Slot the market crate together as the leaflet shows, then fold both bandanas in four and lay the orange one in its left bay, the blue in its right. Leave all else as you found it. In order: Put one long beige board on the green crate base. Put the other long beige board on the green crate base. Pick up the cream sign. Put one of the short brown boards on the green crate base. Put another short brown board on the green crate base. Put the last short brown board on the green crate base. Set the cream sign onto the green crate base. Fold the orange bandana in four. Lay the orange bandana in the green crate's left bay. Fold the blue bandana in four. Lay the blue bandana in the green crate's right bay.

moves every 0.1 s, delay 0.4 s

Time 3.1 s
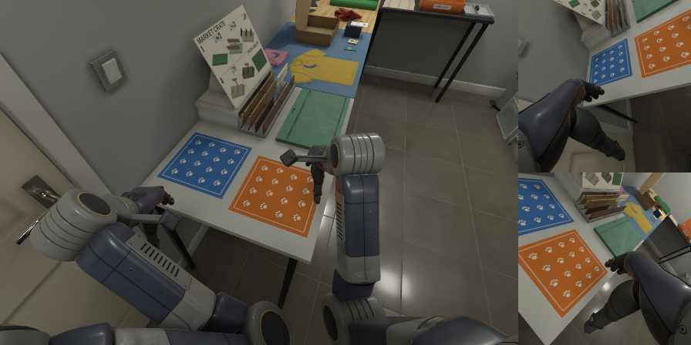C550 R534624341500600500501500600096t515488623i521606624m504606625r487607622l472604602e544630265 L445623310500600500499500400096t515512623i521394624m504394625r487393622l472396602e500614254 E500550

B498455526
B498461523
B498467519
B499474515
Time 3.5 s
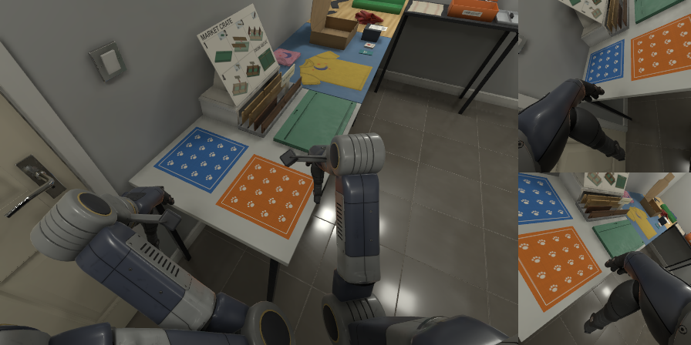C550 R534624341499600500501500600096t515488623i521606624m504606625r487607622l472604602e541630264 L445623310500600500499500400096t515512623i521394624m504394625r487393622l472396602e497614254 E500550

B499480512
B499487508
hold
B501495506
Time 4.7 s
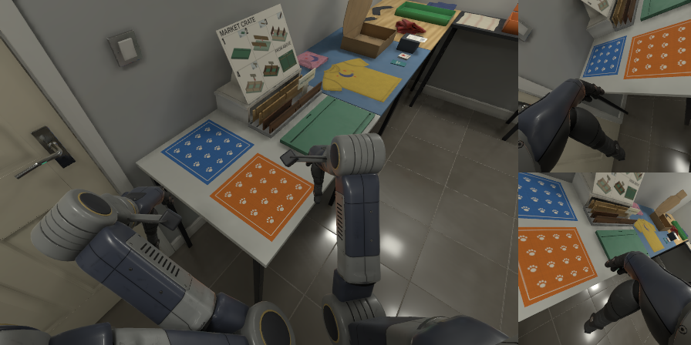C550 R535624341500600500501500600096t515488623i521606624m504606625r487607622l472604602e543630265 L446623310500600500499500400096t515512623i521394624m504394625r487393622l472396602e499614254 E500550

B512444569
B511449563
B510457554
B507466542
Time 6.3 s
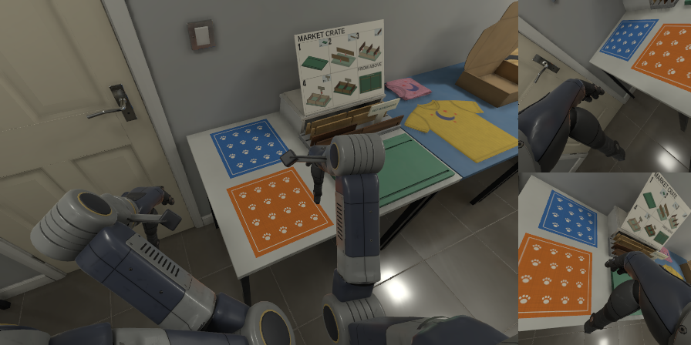C550 R534624341500600500501500600096t515488623i521606624m504606625r487607622l472604602e544630265 L446623310500600500499500400096t515512623i521394624m504394625r487393622l472396602e500614254 E500550

B516447519
B517444520
B518441521
B520438522
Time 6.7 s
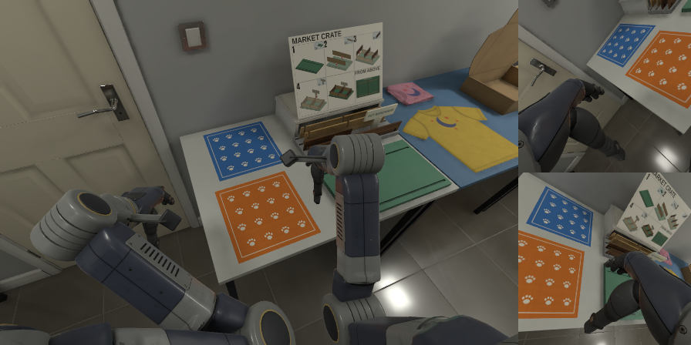C550 R534624341500600500501500600096t515488623i521606624m504606625r487607622l472604602e542630264 L446623310500600500499500400096t515512623i521394624m504394625r487393622l472396602e498614254 E500550

B520435524
B521433525
B521432525
B521432524
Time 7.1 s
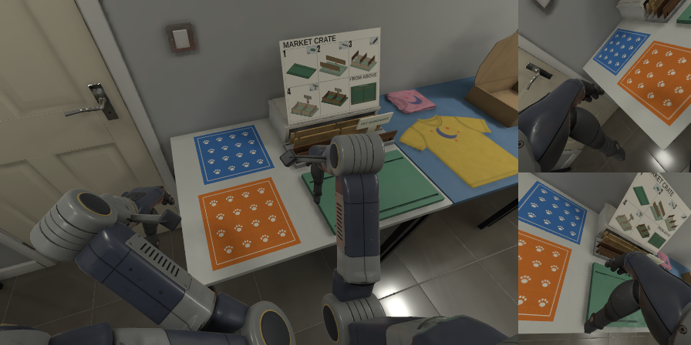C550 R534624341500600500501500600096t515488623i521606624m504606625r487607622l472604602e541630265 L446623310500600500499500400096t515512623i521394624m504394625r487393622l472396602e497614254 E500550

B521431525
B522431525
B521432525
B521434524
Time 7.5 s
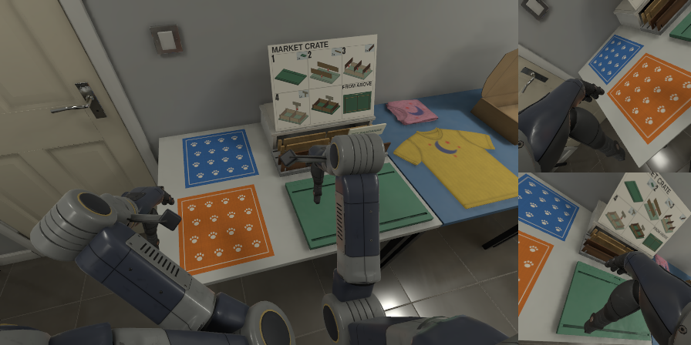C550 R534624341500600500501500600096t515488623i521606624m504606625r487607622l472604602e541630265 L445623310500600500499500400096t515512623i521394624m504394625r487393622l472396602e497614254 E500550

B520436523
B519438522
B518440522
B518443521
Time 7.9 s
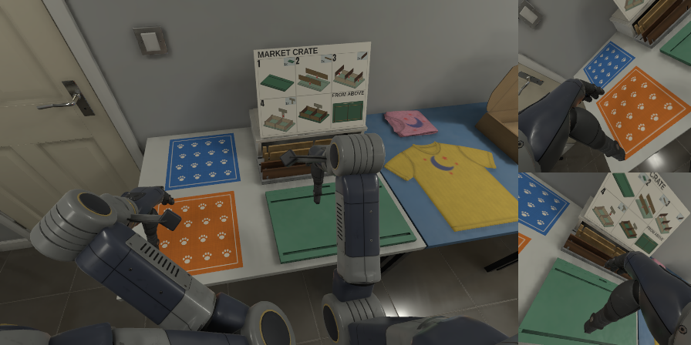C550 R534624341500600500501500600096t515488623i521606624m504606625r487607622l472604602e541630264 L445623310500600500499500400096t515512623i521394624m504394625r487393622l472396602e497614254 E500550

B517447519
B515451518
B513455516
B512460515
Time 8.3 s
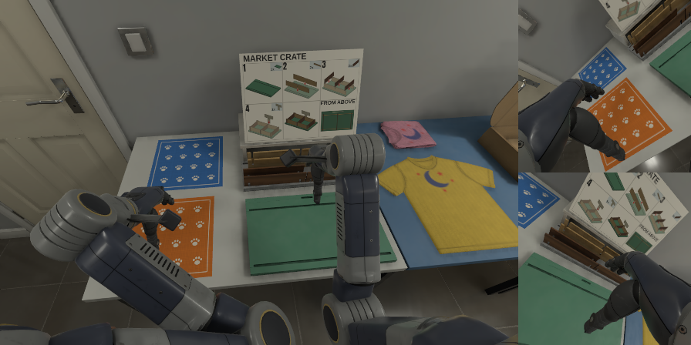C550 R534624341500600500501500600096t515488623i521606624m504606625r487607622l472604602e541630264 L445623310500600500499500400096t515512623i521394624m504394625r487393622l472396602e497614254 E500550

B511465513
B509470511
B507476508
B505482506
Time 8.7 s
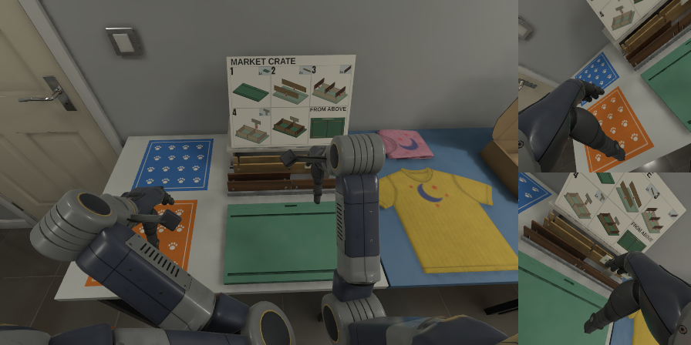C550 R534624340499600500501500600096t515488623i521606624m504606625r487607622l472604602e541630264 L445623309500600500499500400096t515512623i521394624m504394625r487393622l472396602e497614253 E500550

B504488505
B502493503
hold
hold
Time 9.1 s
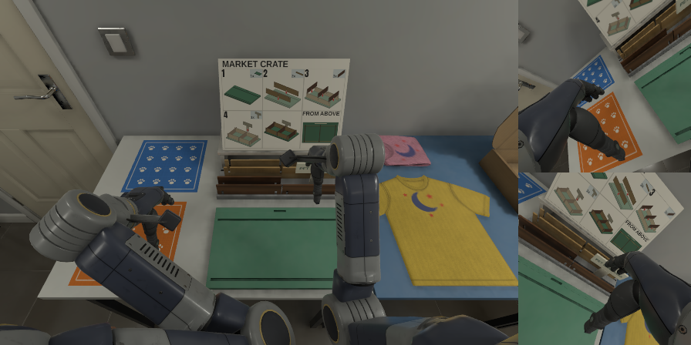C550 R533624340499600500501500600096t515488623i521606624m504606625r487607622l472604602e540630264 L445623309500600500499500400096t515512623i521394624m504394625r487393622l472396602e496614253 E500550

hold
hold
hold
hold
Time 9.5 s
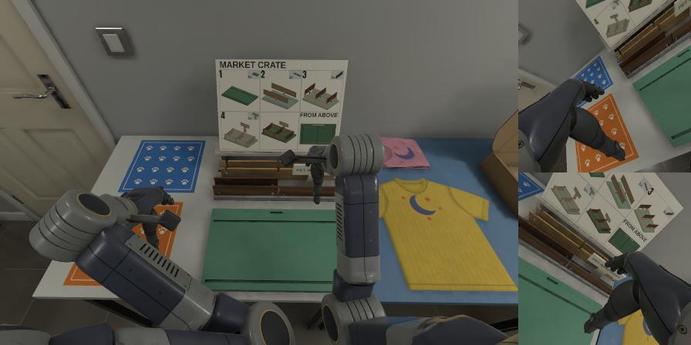C550 R533624340499600500501500600096t515488623i521606624m504606625r487607622l472604602e541630264 L445623309500600500499500400096t515512623i521394624m504394625r487393622l472396602e497614254 E500550

Lr500502500
Li501500500m501500500r500520501l501508504
Li502500500r501552487l503537506
Lm502500500r502562457l507561486
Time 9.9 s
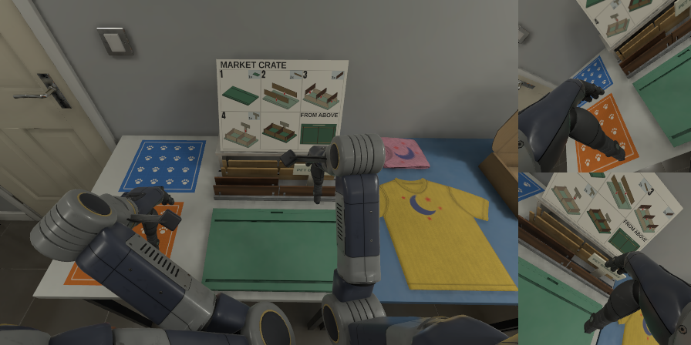C550 R534624341500600500501500600096t515488623i521606624m504606625r487607622l472604602e541630264 L446623310500600500499500400096t515512623i521394624m504394625r487393622l472396602e497614254 E500550

Li502500500r502542447l506554460
Lr502515461l505527456
Lr501502487l501504473
Lr500500498l500500491
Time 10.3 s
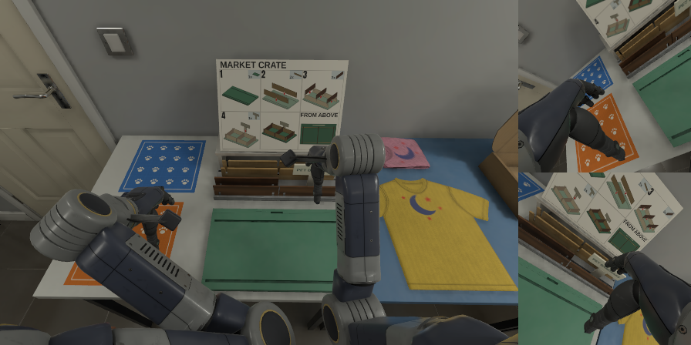C550 R534624341500600500501500600096t515488623i521606624m504606625r487607622l472604602e541630264 L446623310500600500499500400096t515512623i522394624m504394625r487406623l472401605e497614254 E500550

Lr500500498
R500499499 Lr500500498l500500498
R500497501501499500500 Lr500500498
R501495504502499500500e504499504 Lr500500498l500500498
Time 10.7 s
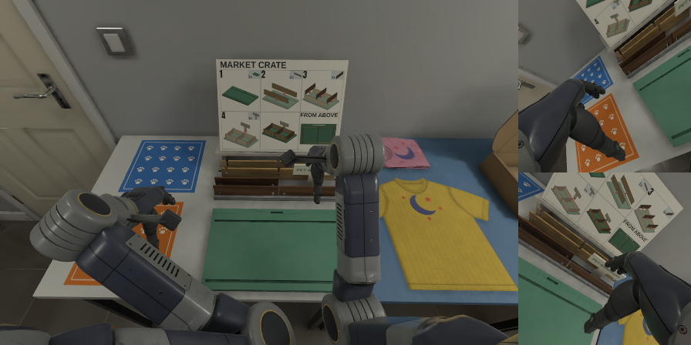C550 R534624341500600500501500600096t515488623i521606624m504606625r487607622l472604602e541630264 L445623310500600500499500400096t515512623i524395624m506394625r490460569l479461565e497614254 E500550

R501493506503498501500e507498506 Ll500500498
R503490508504497501500e509498508
R504488510505497501500e511497509
R505487512506496500500e513496510
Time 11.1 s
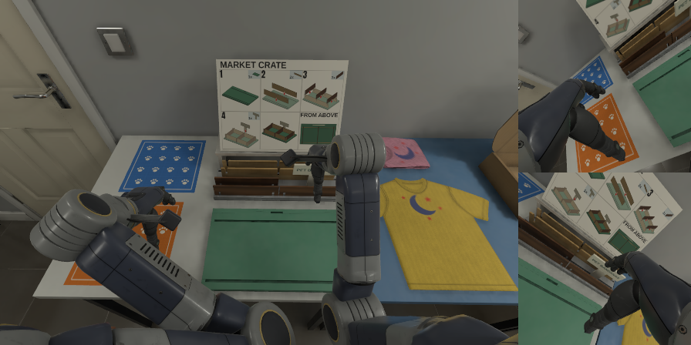C550 R534624341500600501500499600096t515488623i521606624m504606625r487607622l472604602e541630265 L445623310500600500499500400096t515512623i524395624m506394625r490460568l479461562e497614254 E500550

R506486512506496500500e516496510
R507484512506495500500e519495511
R510484513507495499500e522494510
R512485512507495499500e526494509
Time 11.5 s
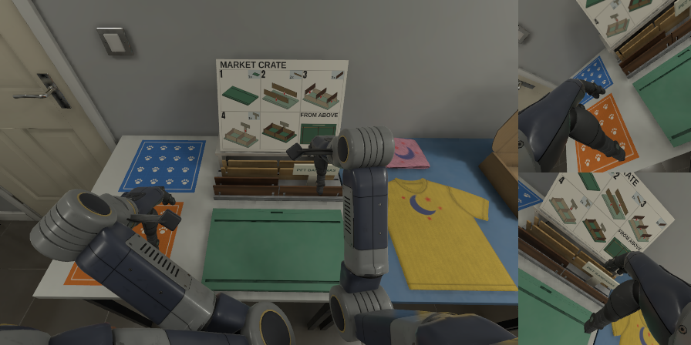C550 R535619346498600507496493600096t515488623i521606624m504606625r487607622l472604602e545629268 L445623310500600500499500400096t515512623i524395624m506394625r490460566l478461560e497614254 E500550

R514486511506494498500e529494508
R516488510505494498500e531492506
R518491508504495497500e534492502
R520494505504495497500e536491498
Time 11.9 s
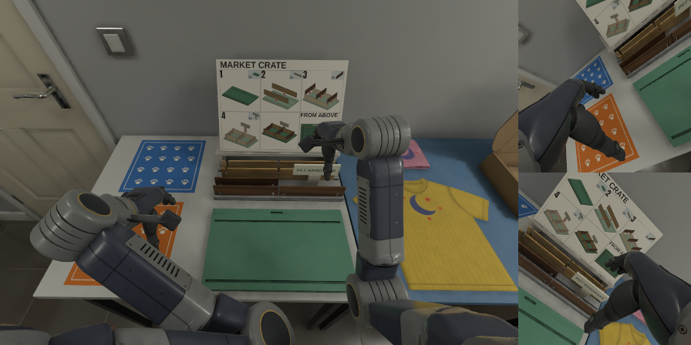C550 R538613351499599515489485598096t515488623i521606624m504606625r487607622l472604602e553627272 L445623310500600500499500400096t515512623i524395624m506394625r490460566l478461560e497614254 E500550

R522497502503495497500e537491495
R524501500501495497500e537490492
R526505497499496497500e537489488
R528509494498497497500e536489484
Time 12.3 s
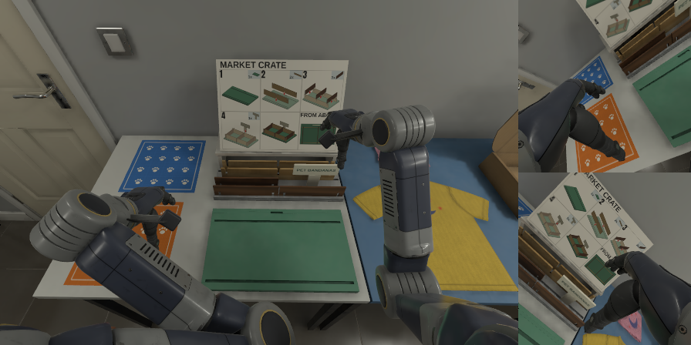C550 R547608357501597523479478595096t515488623i521606624m504606625r487607622l472604602e567624274 L445623309500600500499500400096t515512623i524395624m506394625r490460566l478461560e497614254 E500550

R528512492497498498500e534489481
R529515489496499499500e532488479
R529517486495499499500e530488476
R528519483494500500500e527489475
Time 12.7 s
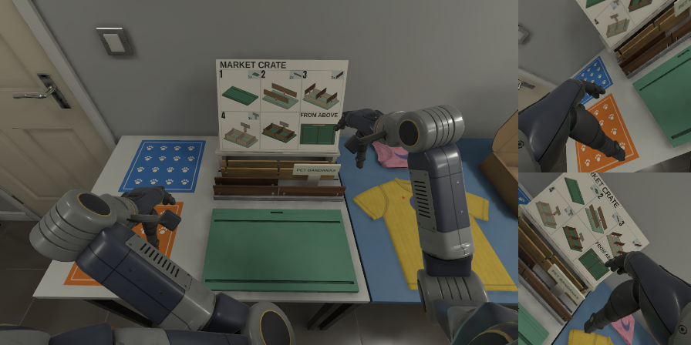C550 R558610357504597524472478594096t515488623i521606624m504606625r487607622l472604602e583620271 L445623309500600500499500400096t515512623i524395624m506394625r490460566l478461560e497614254 E500550

R526519482493501501500e523489474
R525519480493501501500e520489474
R523518480494502502500e517490475
R520517480494502502500e514492476
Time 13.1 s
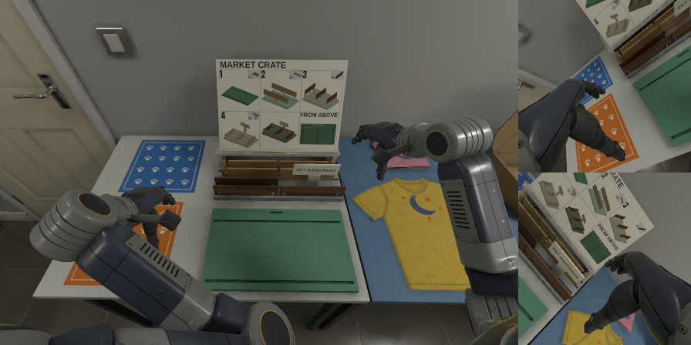C550 R571617352506598517470485594096t515488623i521606624m504606625r487607622l472604602e597615261 L445623310500600500499500400096t515512623i524395624m506394625r490460566l478461560e497614254 E500550

R517515482495502502500e511492479
R514513484496502502500e508493482
R512510486496502502500e506494485
R508507488497502501500e504495489
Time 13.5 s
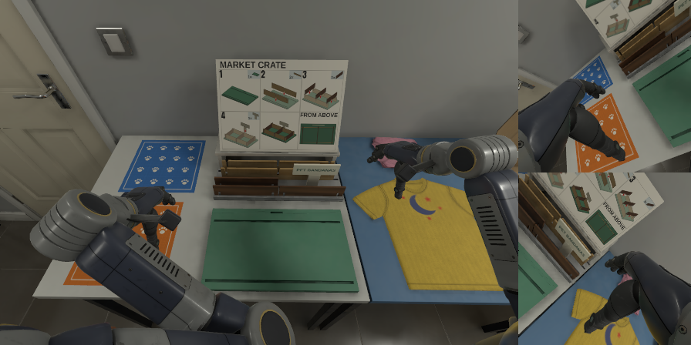C550 R582626343504600508473494596096t515488623i521606624m504606625r487607622l472604602e606611249 L445623310500600500499500400096t515512623i524395624m506394625r490460566l478461560e497614254 E500550

R505505492498501501500e503497493
R502502495e502499497
hold
hold
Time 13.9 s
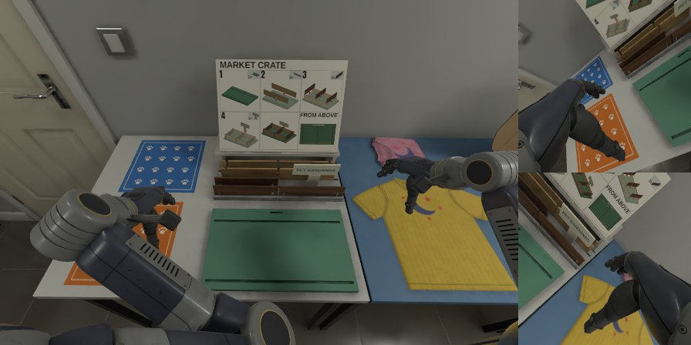C550 R588631336501600501475499597096t515488623i521606624m504606625r487607622l472604602e609608241 L445623310500600500499500400096t515512623i524395624m506394625r490460566l478461560e497614254 E500550

hold
hold
hold
R498498499
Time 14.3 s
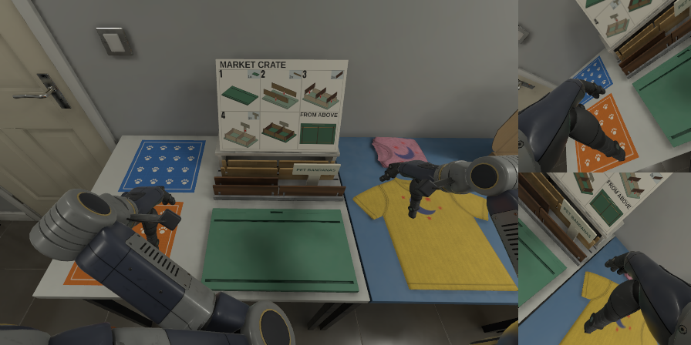C550 R589632335500600500476500597096t515488623i521606624m504606625r487607622l472604602e610607238 L445623310500600500499500400096t515512623i524395624m506394625r490460566l478461560e497614254 E500550

R498498498
hold
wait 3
L499499501501500500500
L500497505502500499500
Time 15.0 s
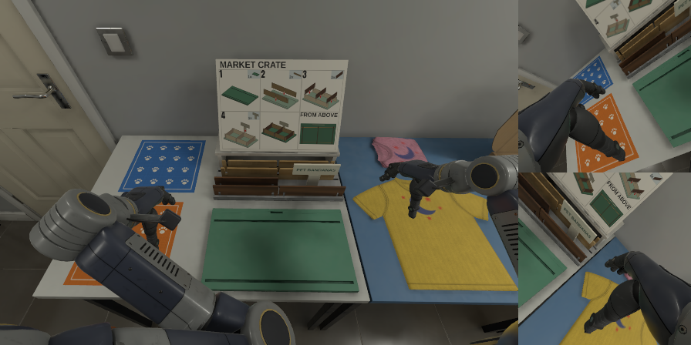C550 R589632334500600500476500597096t515488623i521606624m504606625r487607622l472604602e610607238 L445623310500600500499500400096t515512623i524395624m506394625r490460566l478461560e497614254 E500550

L502495511504500498500e497501504
L503492516505500497500e495503505
L504490521506500496500e494503508
L506487525508500496500e494502509
L508484529510500495500e493503509
L511480531511500493500e490504511
